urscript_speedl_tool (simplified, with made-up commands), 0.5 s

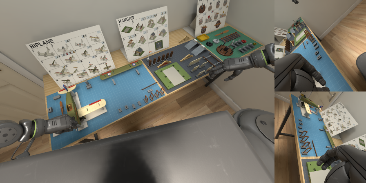R 384 379 276, 0 100 0, -95 0 30, 50, tips 13 8 104, 20 70 105, 5 70 105, -8 34 55, -18 33 50. L -297 485 66, -1 100 0, -88 -1 -48, 0, tips 13 -30 105, 13 -48 106, 5 -37 62, -8 -34 56, -18 -33 50. Base. Head -12 62. Camera 1424, 0 88 47, 100 0 0

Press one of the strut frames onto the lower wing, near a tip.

right: speedl(in_tool([0.000, 0.000, 0.000, 0.00, 0.00, 0.00]), a=5)
right: rq_move(96)
right: set_thumb([0.000, 0.000, 0.000])
right: set_index([0.000, 0.000, 0.000])
right: set_middle([0.000, 0.000, 0.000])
right: set_ring([0.000, 0.000, 0.000])
right: set_little([0.000, 0.000, 0.000])
left: speedl(in_tool([-0.005, -0.002, 0.025, -0.01, 0.02, -0.02]), a=5)
left: rq_move(255)
left: set_thumb([0.000, 0.003, 0.002])
left: set_index([-0.001, -0.005, 0.002])
left: set_middle([0.000, 0.000, 0.000])
left: set_ring([0.000, 0.002, 0.000])
left: set_little([0.000, 0.000, 0.000])
set_base([0.000, 0.000, 0.000])
set_head([0.00, 0.00])
